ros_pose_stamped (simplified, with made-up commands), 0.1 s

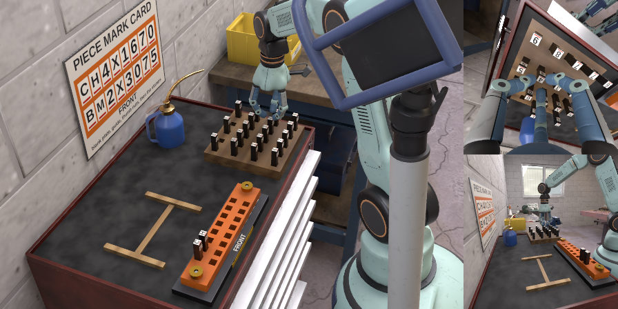R 344 -283 98, 0 0 -100, -1 100 0, 20, tips 0 -18 147, 16 9 147, -16 9 146. Base. Camera -55 838 933, 32 -70 -64, -92 -40 -2
pose: {position: {x: 0.3442, y: -0.2825, z: 0.0981}, orientation: {x: 0.004, y: -1.000, z: 0.000, w: 0.001}}
gripper: {position: 0.0199}
thumb: {thumb_x: 0.0000, thumb_y: -0.0177, thumb_z: 0.1465}
index: {index_x: 0.0155, index_y: 0.0088, index_z: 0.1467}
middle: {middle_x: -0.0157, middle_y: 0.0093, middle_z: 0.1465}
base: {forward: 0.0000, left: 0.0000, turn_left: 0.000}

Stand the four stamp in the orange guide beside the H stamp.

pose: {position: {x: 0.3442, y: -0.2825, z: 0.0861}, orientation: {x: 0.004, y: -1.000, z: 0.000, w: 0.001}}
gripper: {position: 0.0109}
thumb: {thumb_x: 0.0000, thumb_y: -0.0127, thumb_z: 0.1465}
index: {index_x: 0.0115, index_y: 0.0068, index_z: 0.1467}
middle: {middle_x: -0.0117, middle_y: 0.0073, middle_z: 0.1465}
